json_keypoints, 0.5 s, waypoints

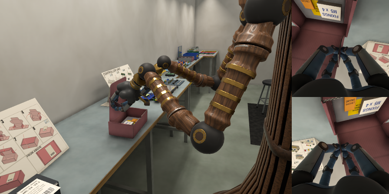R 728 -95 976, 69 13 -71, 53 58 62, 8, tips 0 -14 178, 11 1 179, 2 13 177, -9 -1 178. L 726 118 978, 70 -11 -71, -54 57 -62, 7, tips 0 13 177, 12 -1 176, 0 -14 177, -11 1 177. Base. Camera 179 1040 1362, 36 -88 -31, -93 -36 -4
{"right": {"points": [644.6, -111.0, 1061.3, 720.5, -103.4, 967.6, 735.0, -87.4, 984.8], "thumb": [0.0, -13.9, 177.8], "index": [11.0, 0.6, 178.6], "middle": [1.9, 13.2, 177.2], "ring": [-9.2, -1.3, 178.0]}, "left": {"points": [642.0, 132.0, 1062.7, 718.4, 126.2, 969.4, 733.0, 110.7, 986.2], "thumb": [0.0, 12.7, 177.5], "index": [12.0, -1.2, 175.9], "middle": [0.4, -14.1, 177.2], "ring": [-10.6, 0.6, 176.5]}, "base": [0.0, 0.0, 0.000]}

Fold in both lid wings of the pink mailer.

{"right": {"points": [644.2, -99.1, 1059.7, 723.0, -92.0, 968.9, 734.4, -81.7, 981.7], "thumb": [0.0, -3.9, 172.2], "index": [-6.9, -0.1, 167.4], "middle": [0.9, -0.7, 169.2], "ring": [7.2, 0.4, 167.6]}, "left": {"points": [641.1, 120.1, 1060.7, 720.2, 115.0, 970.1, 731.8, 105.0, 982.9], "thumb": [0.0, 3.3, 172.3], "index": [1.0, 3.8, 168.9], "middle": [-5.6, -1.0, 169.2], "ring": [2.4, -1.3, 168.5]}, "base": [-0.2, 0.0, 0.000]}
